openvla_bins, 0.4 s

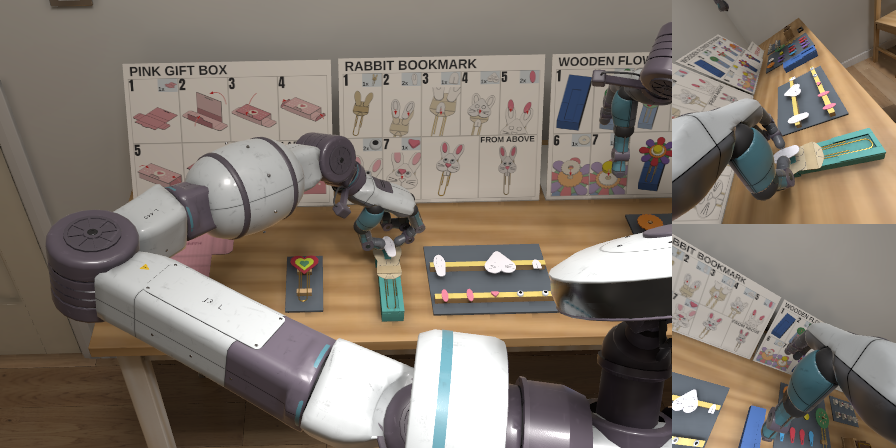R 469 -140 1254, 1 73 68, 17 -67 72, 119, tips 21 -14 152, 30 130 154, 6 130 155. L 101 40 1422, 2 74 68, -96 21 -19, 6, tips 24 -39 133, 27 -75 135, 9 -55 81. Base. Camera 1049, -1 -73 -68

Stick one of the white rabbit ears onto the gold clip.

128 128 128 128 128 128 255 128 128 128 128 128 128 128 128 128 124 129 128 129 127 128 0 128 128 128 128 128 128 128 128 128 128 128 128
